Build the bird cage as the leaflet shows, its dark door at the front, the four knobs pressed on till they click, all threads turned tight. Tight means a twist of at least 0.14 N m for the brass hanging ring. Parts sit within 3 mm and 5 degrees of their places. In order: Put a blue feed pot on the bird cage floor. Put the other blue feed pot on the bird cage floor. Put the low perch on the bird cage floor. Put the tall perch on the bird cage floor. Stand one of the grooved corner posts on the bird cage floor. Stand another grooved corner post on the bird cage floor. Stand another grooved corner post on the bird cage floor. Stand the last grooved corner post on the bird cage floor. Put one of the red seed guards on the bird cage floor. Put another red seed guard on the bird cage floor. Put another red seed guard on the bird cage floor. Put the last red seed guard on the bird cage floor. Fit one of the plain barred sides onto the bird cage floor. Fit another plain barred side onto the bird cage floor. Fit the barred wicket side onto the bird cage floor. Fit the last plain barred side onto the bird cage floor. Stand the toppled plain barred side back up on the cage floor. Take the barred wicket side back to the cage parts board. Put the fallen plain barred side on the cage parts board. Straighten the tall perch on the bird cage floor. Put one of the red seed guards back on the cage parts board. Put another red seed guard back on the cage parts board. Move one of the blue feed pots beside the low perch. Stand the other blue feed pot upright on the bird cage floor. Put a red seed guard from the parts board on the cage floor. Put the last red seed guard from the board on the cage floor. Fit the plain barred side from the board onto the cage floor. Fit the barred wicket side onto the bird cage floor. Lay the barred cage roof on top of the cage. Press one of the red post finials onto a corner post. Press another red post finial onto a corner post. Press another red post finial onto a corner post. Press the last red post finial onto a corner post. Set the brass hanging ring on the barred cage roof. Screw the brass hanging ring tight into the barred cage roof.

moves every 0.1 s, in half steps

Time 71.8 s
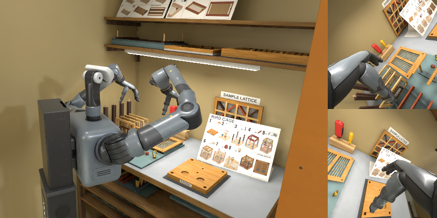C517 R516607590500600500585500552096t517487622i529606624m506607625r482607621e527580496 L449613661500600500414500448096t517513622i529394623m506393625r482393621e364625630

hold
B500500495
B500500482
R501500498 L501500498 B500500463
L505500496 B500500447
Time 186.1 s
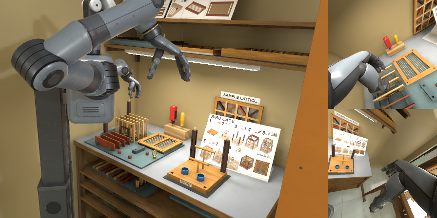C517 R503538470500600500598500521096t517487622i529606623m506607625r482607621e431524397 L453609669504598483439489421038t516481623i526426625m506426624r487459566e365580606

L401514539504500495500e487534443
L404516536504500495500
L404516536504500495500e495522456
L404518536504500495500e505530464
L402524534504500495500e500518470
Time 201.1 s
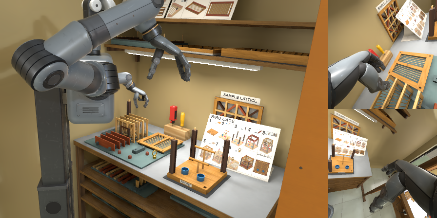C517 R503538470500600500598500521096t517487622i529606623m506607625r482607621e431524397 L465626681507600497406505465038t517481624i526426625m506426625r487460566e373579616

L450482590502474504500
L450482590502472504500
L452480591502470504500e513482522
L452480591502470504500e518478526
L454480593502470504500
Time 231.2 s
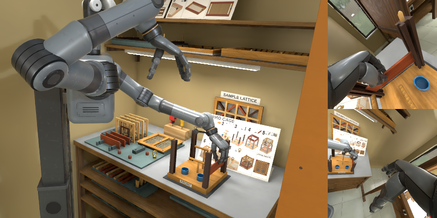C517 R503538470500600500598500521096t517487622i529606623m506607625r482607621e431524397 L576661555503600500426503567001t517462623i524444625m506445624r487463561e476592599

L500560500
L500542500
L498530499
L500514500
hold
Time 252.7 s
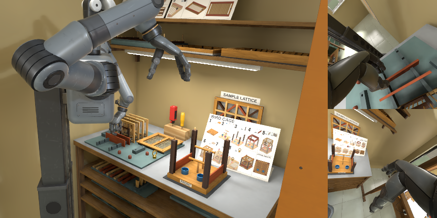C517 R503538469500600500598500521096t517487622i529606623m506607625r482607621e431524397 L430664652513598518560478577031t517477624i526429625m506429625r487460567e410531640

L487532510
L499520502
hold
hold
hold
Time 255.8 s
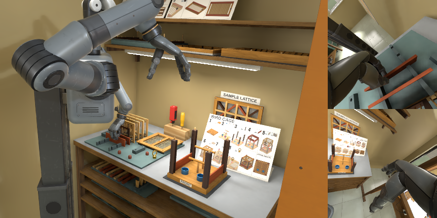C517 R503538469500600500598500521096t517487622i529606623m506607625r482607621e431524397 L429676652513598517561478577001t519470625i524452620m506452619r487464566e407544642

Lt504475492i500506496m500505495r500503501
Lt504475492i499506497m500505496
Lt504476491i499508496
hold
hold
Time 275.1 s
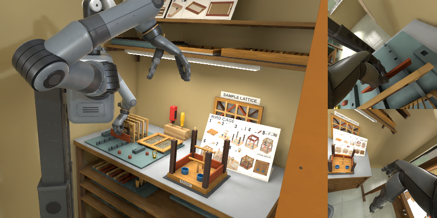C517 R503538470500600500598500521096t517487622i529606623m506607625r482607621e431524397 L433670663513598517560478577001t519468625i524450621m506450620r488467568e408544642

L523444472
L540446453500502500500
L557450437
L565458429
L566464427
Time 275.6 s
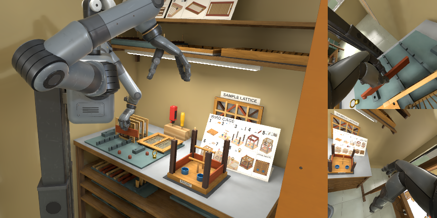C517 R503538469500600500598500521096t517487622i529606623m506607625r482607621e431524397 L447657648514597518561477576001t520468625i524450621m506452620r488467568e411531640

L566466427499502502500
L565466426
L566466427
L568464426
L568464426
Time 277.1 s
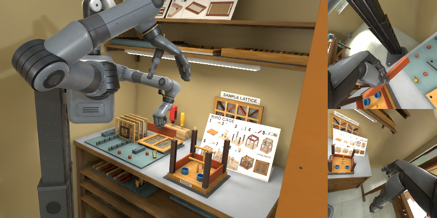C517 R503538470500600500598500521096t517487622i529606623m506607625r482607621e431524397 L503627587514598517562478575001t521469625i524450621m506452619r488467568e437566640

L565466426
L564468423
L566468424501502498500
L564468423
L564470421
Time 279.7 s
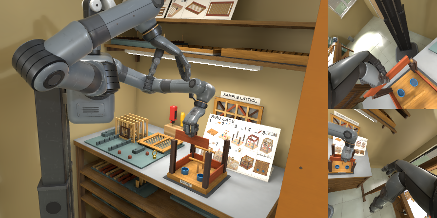C517 R503538469500600500598500521096t517487622i529606623m506607625r482607621e431524397 L538621546515598513569481569001t521469625i524450621m506452619r488467568e482575608

L499502502497504500500
hold
hold
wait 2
L501506498
L501510498
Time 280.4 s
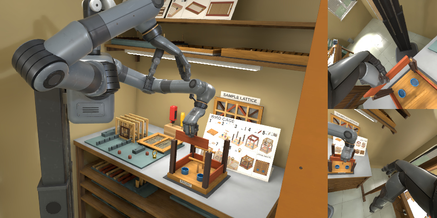C517 R503538469500600500598500521096t517487622i529606623m506607625r482607621e431524397 L538622546515598511571482568001t521469625i524450621m506452619r488467568e482575608

L500512500
L500512500
L500514500
L499512502
L499508502
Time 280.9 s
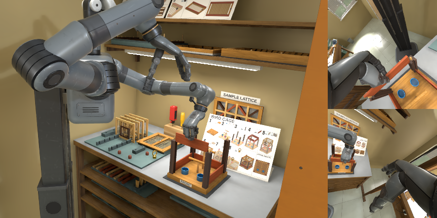C517 R503538469500600500598500521096t517487622i529606623m506607625r482607621e431524397 L538625546514598511571482568001t521469625i524450621m506452619r488467568e481577608

hold
hold
hold
hold
L500522500
L500548500
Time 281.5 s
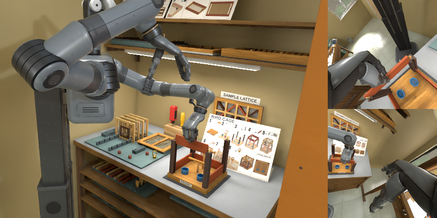C517 R503538469500600500598500521096t517487622i529606623m506607625r482607621e431524397 L538629546515598511571482568001t521469625i524450621m506452619r488467568e481578608

L500570500
L500584500
L498592499502502501500
L498592499
L500592500
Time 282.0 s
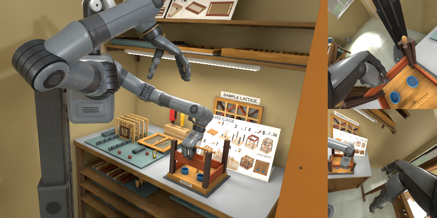C517 R503538469500600500598500521096t517487622i529606623m506607625r482607621e431524397 L538653546513598512572482568001t521469625i524450621m506452619r488467568e479585602

L499588502e498522476
L499574502e499516477
L500558500e500514480
L498542499
L498530499
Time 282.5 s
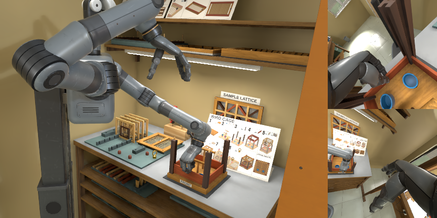C517 R503538469500600500598500521096t517487622i529606623m506607625r482607621e431524397 L537670546514598512572482567001t521469625i524450621m506452619r488467568e479590596

L499514502
L499504502
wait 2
Lt499499499i500501499m500499500
Lt500499500i500501500m500501500
Lt500501500i500499500m500499500
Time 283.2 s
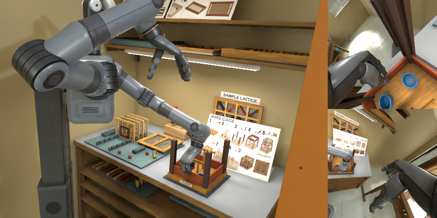C517 R503538469500600500598500521096t517487622i529606623m506607625r482607621e431524397 L537671546514598512572481567003t520471625i524450621m506452619r488467568e479590595

Lt500501500i500498500m500498500
Li500497500m500497500
Lt500502499i500497500m500496500
Lt499506499i501489502m500488503r500497500
Lt498507499i501484503m500484505r500496500
Lt497505499m500485504r500496500
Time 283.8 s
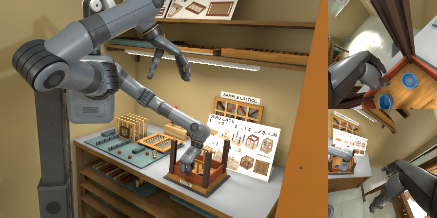C517 R503538469500600500598500521096t517487622i529606623m506607625r482607621e431524397 L537671546514598512571482567020t519476624i525438623m506440622r487464568e479591595

Lt498501499r500496499
Li500497500m500495501
Lt499499500
L500488500i500499500
L500468500
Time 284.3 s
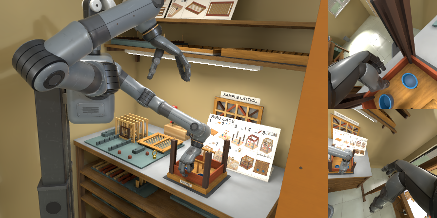C517 R503538469500600500598500521096t517487622i529606623m506607625r482607621e431524397 L537670546514598512572482567030t517477624i526431624m506430624r487460567e479590596

L501450506500496500500
L499440514500488500500
L499440529499480502500
L498448543500470503500
L499458552502464501500
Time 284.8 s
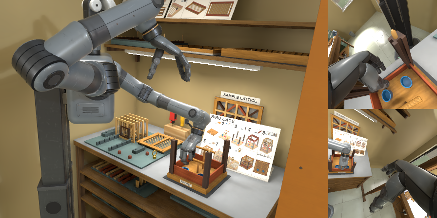C517 R503538469500600500598500521096t517487622i529606623m506607625r482607621e431524397 L537655552512598514561482577030t517477624i526430624m506430624r487460567e476587606

L498466553500464500500
L495472554499464502500
L496476552499462502500
L496480552500462500500
L495482554500464500500
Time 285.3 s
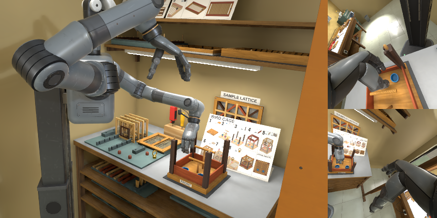C517 R503538469500600500598500521096t517487622i529606623m506607625r482607621e431524397 L536648566506598517529482594030t517477624i526430624m506430624r487460567e465585619

L494482555500464500500
L494482555500464500500
L492484554499464502500e462484534
L491486553499464502500
L489486554500464500500
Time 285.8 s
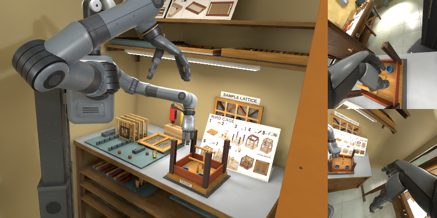C517 R503538470500600500598500521096t517487622i529606623m506607625r482607621e431524397 L534643581500598517496483598030t517477624i526430624m506430624r487460567e454582628

L488488556500462500500
L488488556500462500500
L485490556498464499500
L483490557498464499500
L481492556499464502500
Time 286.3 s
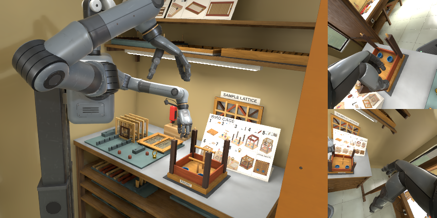C517 R503538470500600500598500521096t517487622i529606623m506607625r482607621e431524397 L530640597494599515461484591030t517477624i526430624m506430624r487460567e441577635

L480492557499464502500
L479492559498464499500
L479492559498464499500
L476494559498464499500
L473496560498464499500
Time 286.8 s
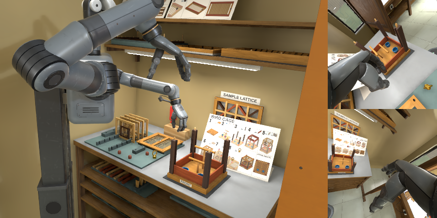C517 R503538470500600500598500521096t517487622i529606623m506607625r482607621e431524397 L524638613490599511432485572030t517477624i526430624m506430624r487460567e428571640

L472496561500464497500
L471496563500462497500
L468498563498462499500e457452508
L467498565498464499500e459454505
L465498564500464497500e459454502
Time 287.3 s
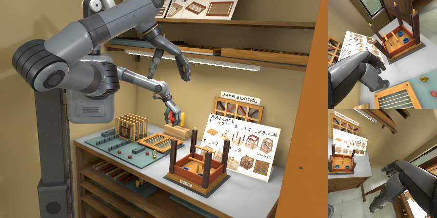C517 R503538470500600500598500521096t517487622i529606623m506607625r482607621e431524397 L515637630489599506411488544030t517477624i526430624m506430624r487460567e415560642

L462500564500464497500
L461500566500464497500
L459500569500462497500
L456502569500462497500
L454502568500464497500
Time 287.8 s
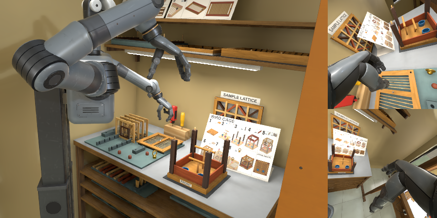C517 R503538470500600500598500521096t517487622i529606623m506607625r482607621e431524397 L504637649491600501401491510030t517477624i526430624m506430624r487460567e406546641

L454500568501464496500
L453500567501464496500
L448502566501464496500
L446502569502464497500
L444500568502464497500
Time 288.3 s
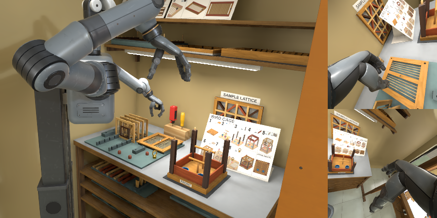C517 R503538469500600500598500521096t517487622i529606623m506607625r482607621e431524397 L491637668495600499403495475030t517477624i526430624m506430624r487460567e395543638

L444498565502464497500
L444498565504464495500
L443498563504464495500
L443496560504464495500
L441500559504464495500
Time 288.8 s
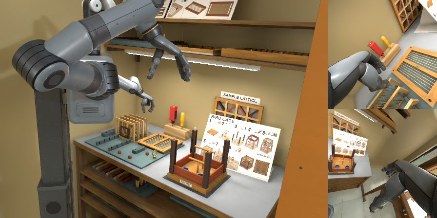C517 R503538470500600500598500521096t517487622i529606623m506607625r482607621e431524397 L475636685500600501417500444030t517477624i526430624m506430624r487460567e382553632

L441504559504464495500e469536475
L445512554505466496500e478538479
L451526546505470496500e484548478
L466536532504478498500e495544486
L485536516e503534492
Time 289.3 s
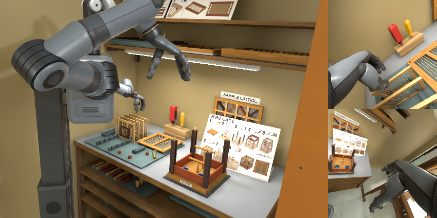C517 R503538470500600500598500521096t517487622i529606623m506607625r482607621e431524397 L461641698503600505437505422030t517477624i526430624m506430624r487460567e377564626

L496526505501498498500e504524495
L500512500e501508498
Le500502500
hold
hold
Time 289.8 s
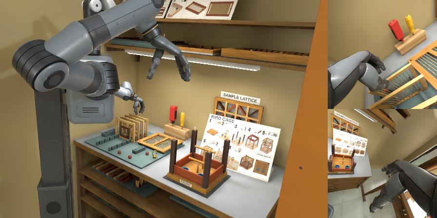C517 R503538469500600500598500521096t517487622i529606623m506607625r482607621e431524397 L461645699504600505438506422030t517477624i526430624m506430624r487460567e377567626

hold
hold
L501490498t500494499i500504500m500504500
L500482497500498500500
L498496499t500494500i500504500m500504500
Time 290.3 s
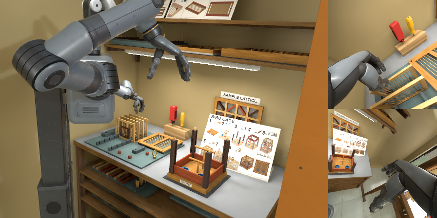C517 R503538470500600500598500521096t517487622i529606623m506607625r482607621e431524397 L461643699503600505439506421022t517472623i525434624m506434624r487460567e377566626

L500514500t500501500i500499500m500499500
L502514501t501493498i500503499m500503499r500499499
Lt500499500i500501500m500502500r500499500
Lt500494499i500503500m500503500
Lt501485495i499507498m500507497r500500498
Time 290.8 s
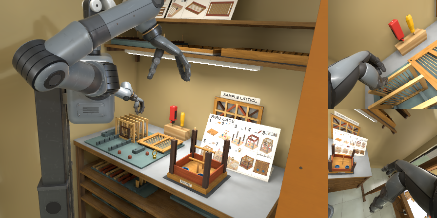C517 R503538470500600500598500521096t517487622i529606623m506607625r482607621e431524397 L461645699503600505439506421014t517467622i525436624m506437624r487459566e377567626

Lt500502501i500500501m500500501r500500501
Lt500499500i500501500m500502500r500501500
Lt499510503i500497501m500497502r500500501
L500500500
L500502500
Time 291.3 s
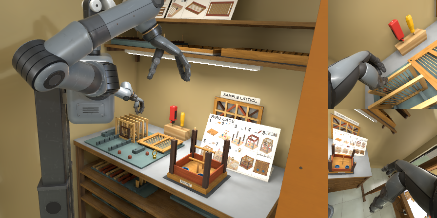C517 R503538470500600500598500521096t517487622i529606623m506607625r482607621e431524397 L461645699503600505439506421015t517469623i525437624m506437624r487460566e377567626

L498518499
L498534499500500503500
L498536499
L500530500
L500518500
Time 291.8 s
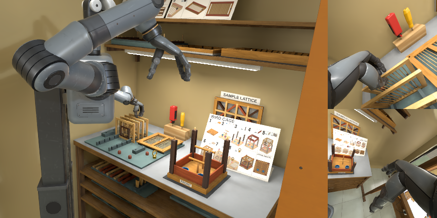C517 R503538470500600500598500521096t517487622i529606623m506607625r482607621e431524397 L461653699502600505438505421017t516470623i525437624m506437624r487460566e379572625

L500506500
hold
hold
Lt500495500i500504500m500505500
hold
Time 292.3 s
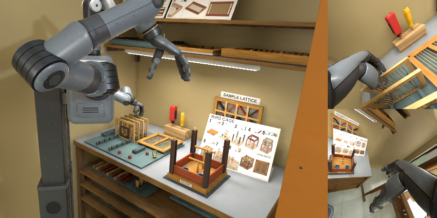C517 R503538469500600500598500521096t517487622i529606623m506607625r482607621e431524397 L461653699502600505438505421013t517468623i525438624m506439625r487460566e379573625

Lt500495500m500505500
Lt500496500i500504500m500505500
Lt500496500i500504500m500505500
Lt501500500i500504500m500501500
Lt500501500i500504500
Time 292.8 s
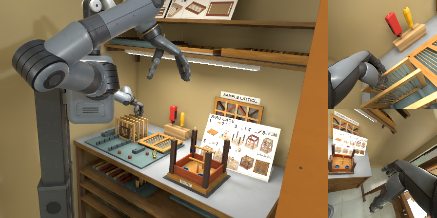C517 R503538469500600500598500521096t517487622i529606623m506607625r482607621e431524397 L461653699502600505438505421005t517465624i524444625m506444625r487460566e379573625

Lt500498499i500501500m500502499
Lt501485496i500504498m500508497r500500499
Lt503473490i499510496m500513494r500500497
Lt505466484i499515493m500516491
Lt505468484m500517490r500500497
Li499516492m500518490r500500497
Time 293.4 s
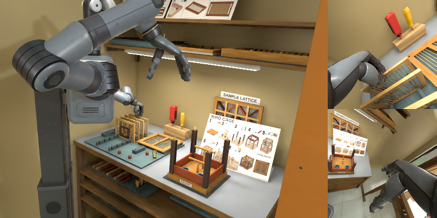C517 R503538470500600500598500521096t517487622i529606623m506607625r482607621e431524397 L461653699502600505438505421001t516462623i524444624m506445625r487460563e379573625

Li499516493
Lr500500497
hold
Lt505469485r500499497
Lt506469485r500504501
Lr500503501
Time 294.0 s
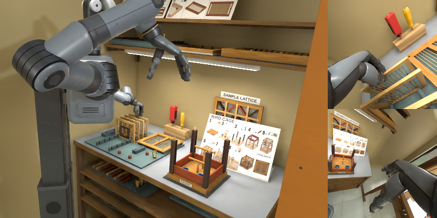C517 R503538470500600500598500521096t517487622i529606623m506607625r482607621e431524397 L461653699502600505438506421001t516462623i524444624m506445625r487460559e379573625

Lr500503502
Lr500501501
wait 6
L500480500
L502460497
L511448488500502500500
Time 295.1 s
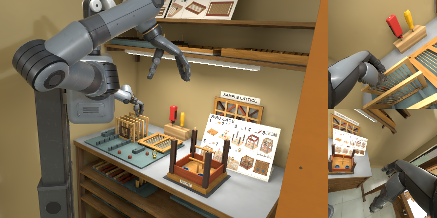C517 R503538470500600500598500521096t517487622i529606623m506607625r482607621e431524397 L461649699502600505438506422001t516462623i524444624m506445625r487463561e378570625

L522444477500504500500e491462506
L541446458500508500500
L556452442500512500500
L566458432500514500500
L568462431499516502500
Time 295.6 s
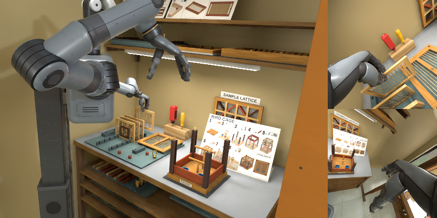C517 R503538470500600500598500521096t517487622i529606623m506607625r482607621e431524397 L473635686503600506432506427001t517462623i524444624m506445625r487463561e377564626

L570468430497516500500
L568470428498516499500e523486519
L566470427500518500500
L565468426499518502500
L565468426497518500500
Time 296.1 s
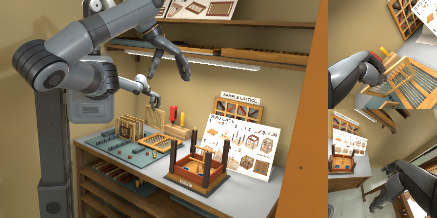C517 R503538470500600500598500521096t517487622i529606623m506607625r482607621e431524397 L492627667503600504421505439001t517462623i524444624m506445625r487463561e384561632

L565468426498520499500
L565466426500522500500
L563464425500522500500e547474525
L560466425500522500500e549466524
L559466424498524499500
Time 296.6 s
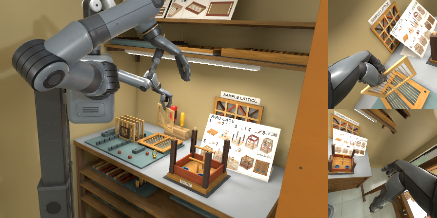C517 R503538470500600500598500521096t517487622i529606623m506607625r482607621e431524397 L509617646504600504410505456001t517462623i524444624m506445625r487463561e396555638

L560462423498524499500
L557462423498524499500
L556462422500526500500
L556462422500528500500
L556464422498528499500
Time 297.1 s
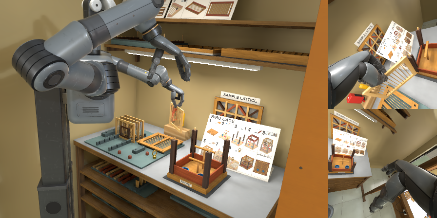C517 R503538469500600500598500521096t517487622i529606623m506607625r482607621e431524397 L525607625504600503402505479000t518462623i524444624m506446624r487463561e412547643

L554464421498528499500
L552464419498530499500
L554464418498530499500
L554468418498530499500
L552468417500532500500
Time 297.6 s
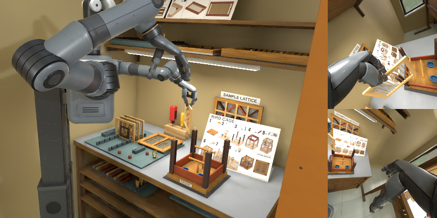C517 R503538470500600500598500521096t517487622i529606623m506607625r482607621e431524397 L540598602505600500400505506000t518462623i524444624m506446624r487463561e432559642

L553470415500532500500
L553474415498532499500
L555476416498532499500
L554478418498532499500
L555482416498534499500
